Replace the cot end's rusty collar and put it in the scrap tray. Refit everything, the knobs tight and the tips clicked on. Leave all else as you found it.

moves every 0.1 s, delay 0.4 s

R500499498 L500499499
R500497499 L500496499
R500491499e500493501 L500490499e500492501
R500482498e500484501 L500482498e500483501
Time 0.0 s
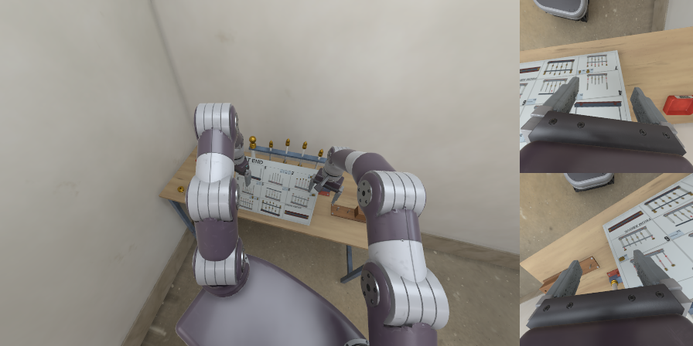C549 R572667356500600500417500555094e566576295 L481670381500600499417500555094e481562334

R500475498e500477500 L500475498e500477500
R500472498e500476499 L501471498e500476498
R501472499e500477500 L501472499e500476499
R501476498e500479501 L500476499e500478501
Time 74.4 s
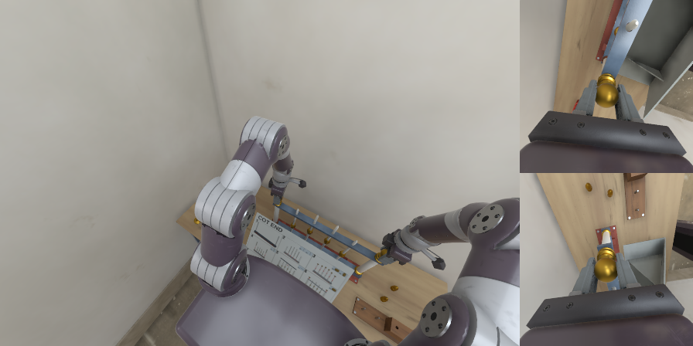C549 R621682298500600500452500412036e597565270 L527681360500600500470500405035e507567326

R501499499500454500500 L501499498500454500500
R501499499500477500500 L501500498500476499500
hold
R501499499500499500500
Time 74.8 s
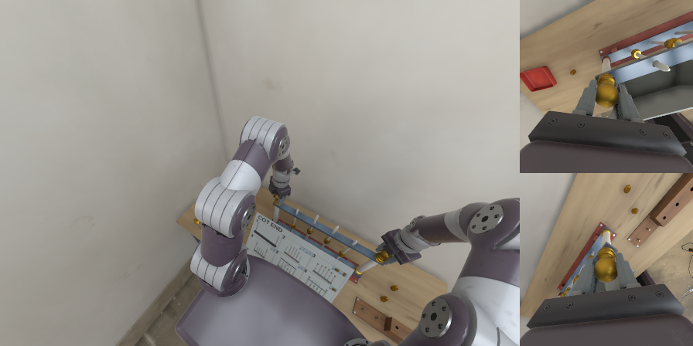C549 R621682299500600500533500406036e597565270 L527681360500600500551500414035e507567326

hold
hold
R501499499500501500512 L501500499500501500512
hold
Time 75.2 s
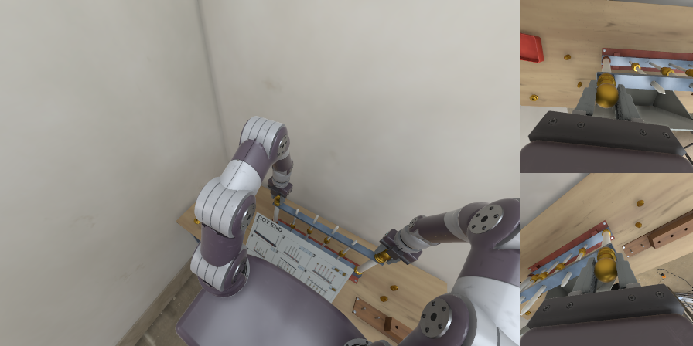C549 R621682299500600500560500420036e597565271 L527681360500600500575500434035e507567326

R501500498
hold
R499499499500513500500 L499498498500512500500
R498499499500535500500 L499498499500534500500
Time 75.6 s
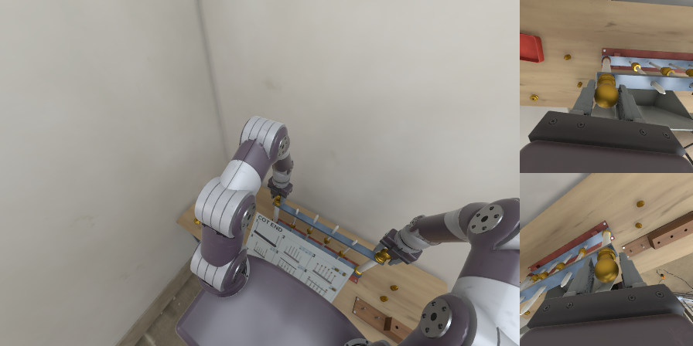C549 R621682299500600500561500421048e597565271 L527681360500600500575500434047e507567326

R499499499500551500500 L499499499500551500500
R499499499500557500500 L500500499500557500500
R500499499500558500500 L500500499500558500500
R499500499500558500500 L500499499500559500500
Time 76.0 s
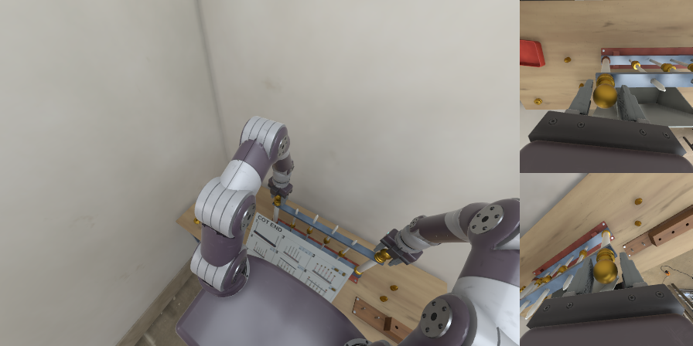C549 R621682299500600500550500413048e597565271 L527681360500600500566500425047e507567326

R499500499500558500500 L499499499501558500500
R499499499500558500500 L499499499501558500500
R500499499500558500500 L499499499500558500500
R500499499499558500500 L499499499500558500500
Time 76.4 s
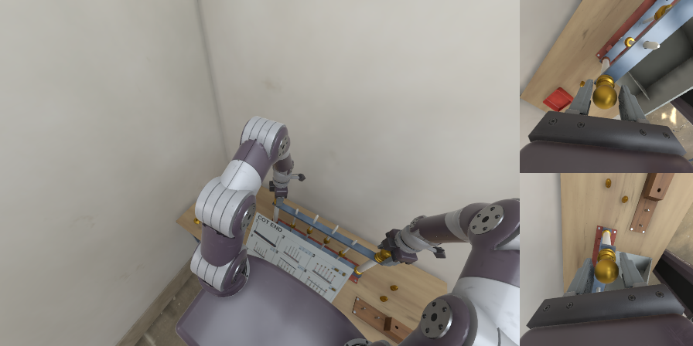C549 R621682299500600501471501404048e597565270 L527682360500600500490500400047e507567326

R499499499499558500500 L499499500500558500500
R499499499500558500500 L499499500500558500500
R499499499500558500500 L500499499500558500500
R500499499500558500500 L500499499500558500500
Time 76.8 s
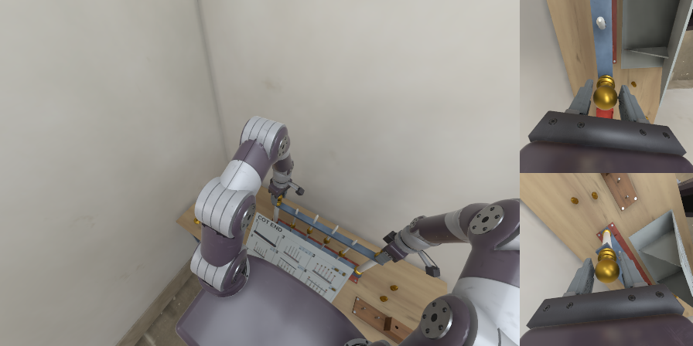C549 R621682299500600501409501458048e597565270 L527681360500600500420500441047e507567326

R500499499500558500500 L499499499501558500500
R499500499500558500500 L499500499501558500500
R499499500500558500500 L499500499501558501500
R499499500500558500500 L499499499500558501500
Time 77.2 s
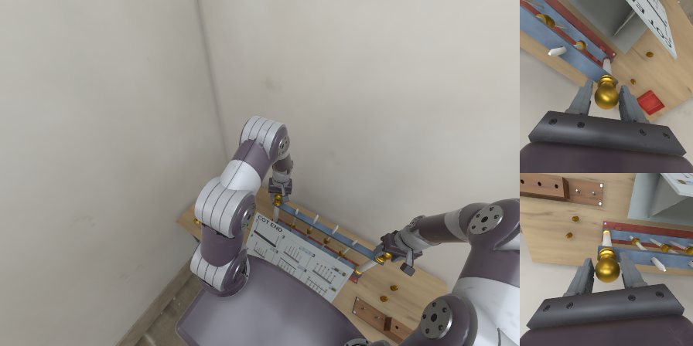C549 R621682299500600500408500539048e597565270 L527681360500600500402500520047e507567326

R500499499500558500500 L500499499500558500500
R500499499500558500500 L500499499500558500500
R500499499500558499500 L499499499501558500500
R499499499500558499500 L499499499501558500500
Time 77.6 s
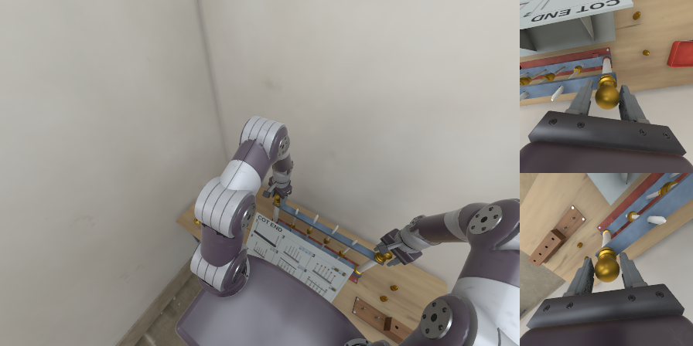C549 R621682299500600500467500594048e597566271 L527682360500600500449500586047e507567326

R499499499500558500500 L499499499501558500500
R499499499500558500500 L499499499500558500500
R499500499500558500500 L500499499500558500500
R499500500500558500500 L500500499501558500500
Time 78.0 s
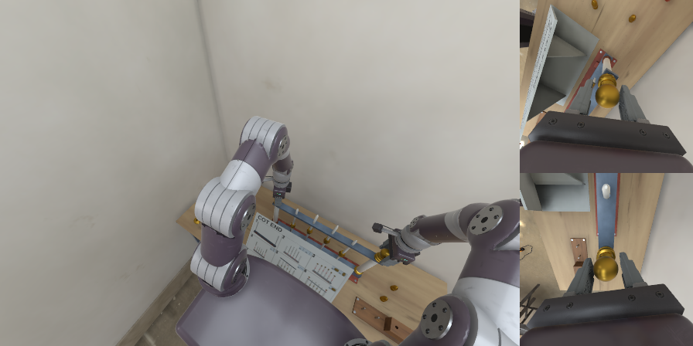C549 R621682299500600500548500588048e597566270 L527681360500600500530500595047e507567326

R500499500500558500500 L499500499501558500500
R500499499500558499500 L499499499501558500500
R499499499500545499500 L499499500500545500500
R499499499500523500500 L499499499500523500500
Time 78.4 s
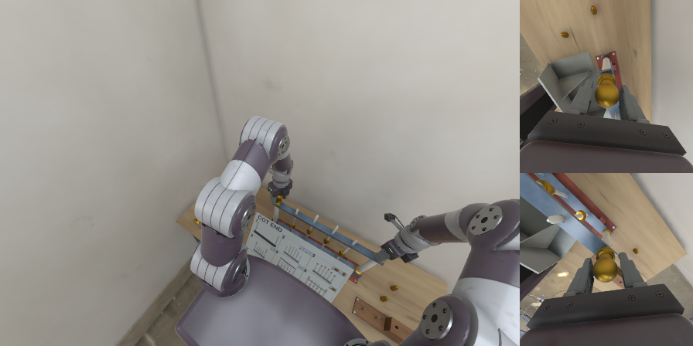C549 R621682299500600500597500523048e597566270 L527681360500600499591500542047e507567326

R499499499
L500499499
R499499499500499500460 L500499499500500500460
R500499499500499500460 L500499499500500500460
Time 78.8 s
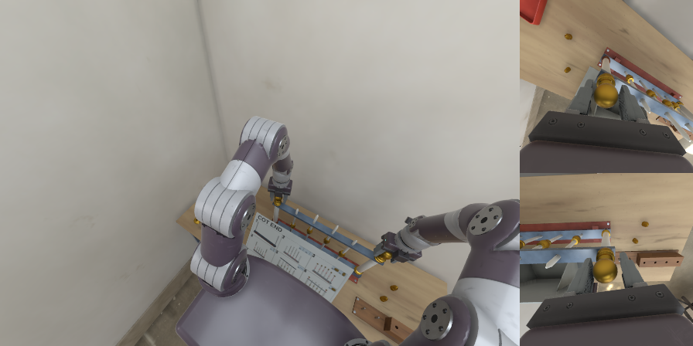C549 R621682299500600500589500454048e596566270 L527681360500600500596500472047e507567326

R500499499500500500461 L500499499500500500462
hold
R501499499500487499500 L500499499500487500500
R501499499500465500500 L500499499500465500500
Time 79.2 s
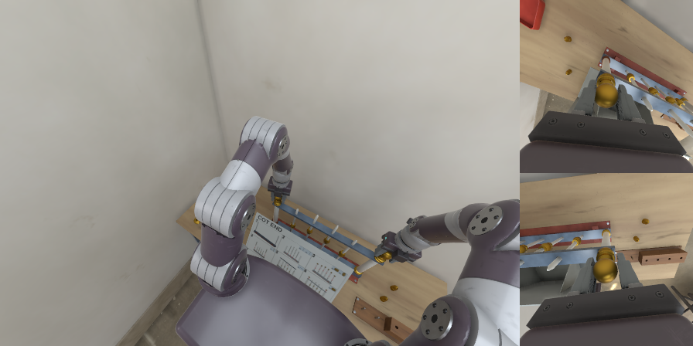C549 R620682299500600500588500453035e597566270 L527681360500600500595500470036e507567326

R501499499501449500500 L500499499500448500500
R501499499501442500500 L500499499500443500500
R501499498501441500500 L500499499500442500500
R501499498501441500500 L499499499500442500500
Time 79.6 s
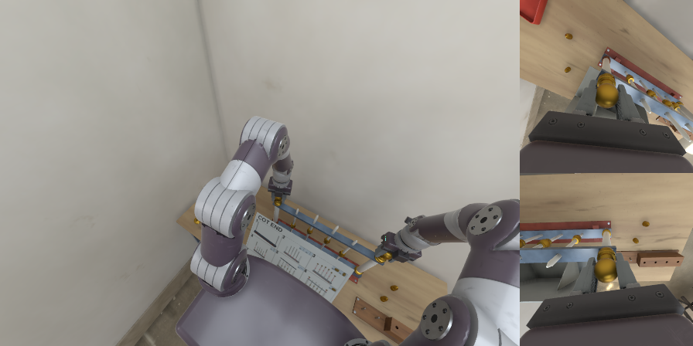C549 R621682299500600500593500464035e597566270 L527681360500600500599500483036e507567326

R501499498500442500500 L499499499500442500500
R501499498500442500500 L499499499500442500500
R501499499501441500500 L499499498499442499500
R501499499501441500500 L499499498499442499500
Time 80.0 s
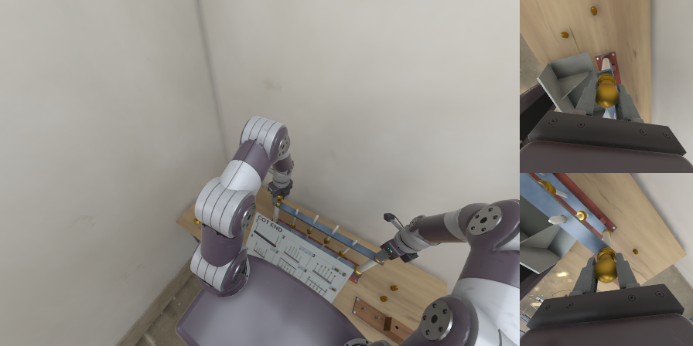C549 R620682299500600500590500543035e597566270 L527681360500600500580500560036e507567326

R501499499501442500500 L498499498500442500500
R501499499501442500500 L498499497499442500500
R501499499501441500500 L498499497499442500500
R501499499501441500500 L498499496499442500500
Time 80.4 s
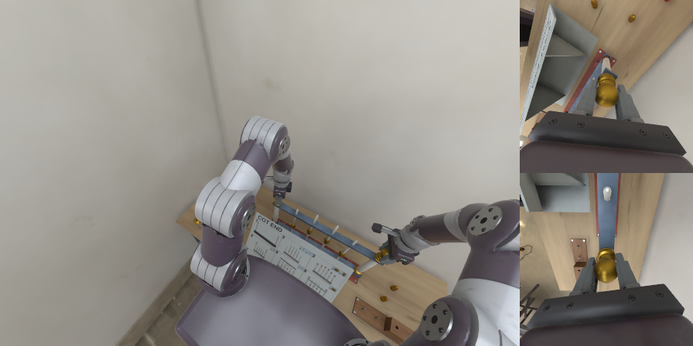C549 R620682298500600500528500596035e596566270 L527681360501600500509500600036e507567326

R501499499501441500500 L499499496499442500500
R501499499501441500500 L499499496499442499500
R501499499501442500500 L499499496499442499500
R501499499501442501500 L500499495499442499500
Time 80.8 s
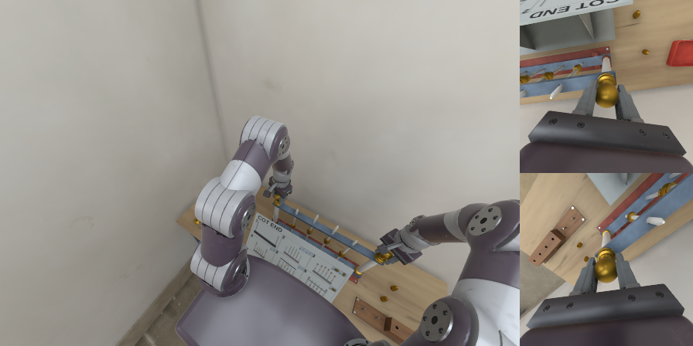C549 R620682298500600500448500585035e596565270 L527681361500600501432500573036e507566325

R501499499501441501500 L500499495499442499500
R501499499501441501500 L500499495499442498500
R501499499500441501500 L501499496499442498500
R501499499500442500500 L501499496500442499500
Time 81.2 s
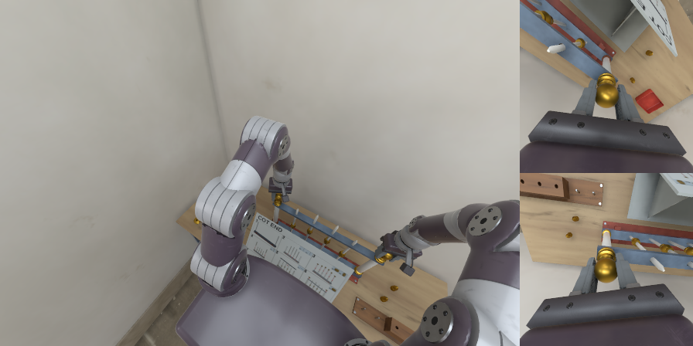C549 R620682298500600500402500519035e596565270 L527681361499600501400499498036e507566325

R501499499500442500500 L501499496500442499500
R501499499500442500500 L501499496500442499500
R501499499500442500500 L502499497500442499500
R501499499500442500500 L502499497500442500500
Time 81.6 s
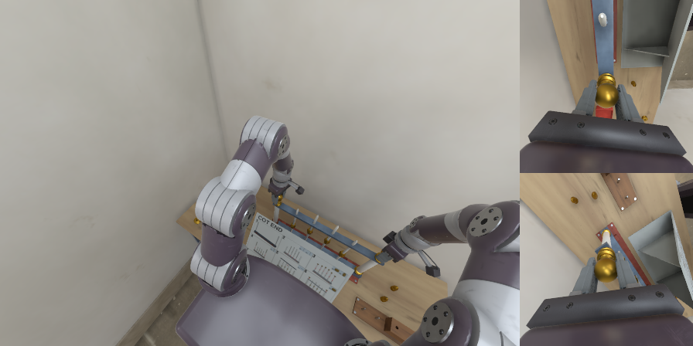C549 R621682298500600500421500439035e596565269 L527681360500600500434499425036e507566326

R501499499500442500500 L502499497500442500500
R501499499500441500500 L502499498500442500500
R501499499500454500500 L501499498500454500500
R501499499500477500500 L501499498500477500500
